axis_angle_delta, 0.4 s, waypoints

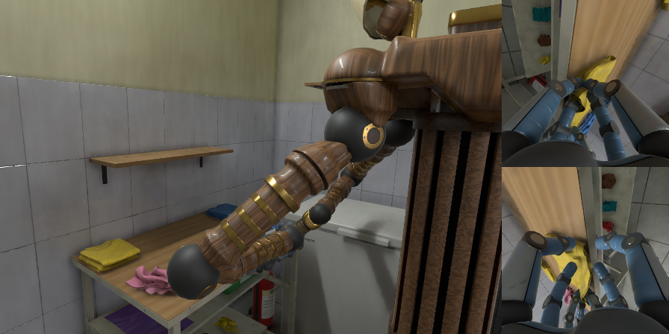R 491 -98 28, 70 14 -70, -51 79 -34, 52, tips 0 -36 179, 36 0 179, 0 35 179, -35 0 179. L 517 61 39, 79 -14 -60, 41 84 35, 7, tips 0 11 181, 14 -2 182, 1 -16 181, -12 1 181. Base. Camera -109 901 592, 57 -80 -17, -81 -58 3

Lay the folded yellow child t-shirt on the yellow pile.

right position: -0.6 -0.3 -0.2; rotation: -0.06 -1.00 -0.01 0.4; gripper: 7.6; thumb: 0.0 -1.5 0.0; index: 1.4 0.0 0.0; middle: 0.0 1.6 0.0; ring: -1.6 0.0 0.0
left position: -0.3 0.4 0.2; rotation: -0.33 0.87 0.37 0.1; gripper: 0.0; thumb: 0.0 -1.2 -0.6; index: -1.8 0.1 -0.9; middle: -0.1 1.8 -0.9; ring: 1.5 -0.1 -0.9
base: 0.0 0.0 0.0
